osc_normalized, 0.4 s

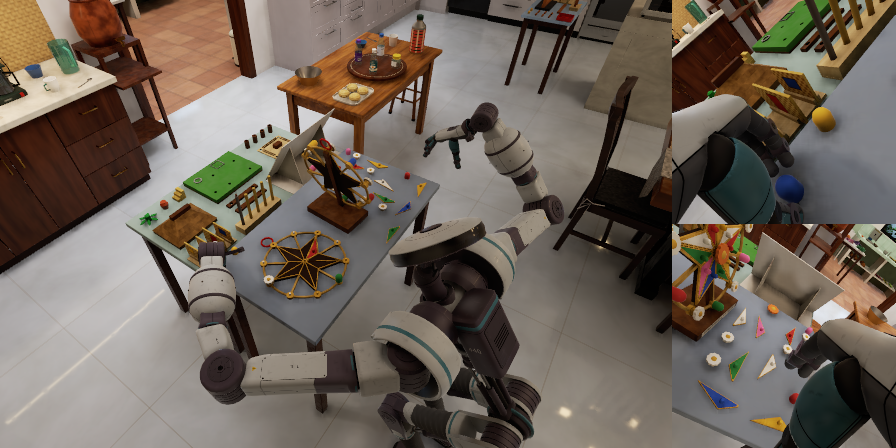R 442 -626 1090, 0 0 -100, 100 0 0, 119, tips 21 -14 152, 30 130 154, 6 130 155. L 937 203 833, 3 -1 -100, -92 38 -3, 42, tips 22 -27 153, 34 -89 154, 9 -89 154. Base. Camera -61 690 2085, 44 -54 -71, -79 -62 -2

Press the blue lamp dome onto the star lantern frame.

[0.000, 0.000, 0.000, 0.000, 0.000, 0.000, -1.00, 0.000, 0.000, 0.000, 0.000, 0.000, 0.000, 0.000, 0.000, 0.000, 0.000, -0.002, -0.037, 0.000, 0.000, 0.000, 0.32, 0.000, -0.010, 0.000, -0.001, 0.010, -0.002, 0.000, 0.009, 0.002, 0.000, 0.000, 0.000]
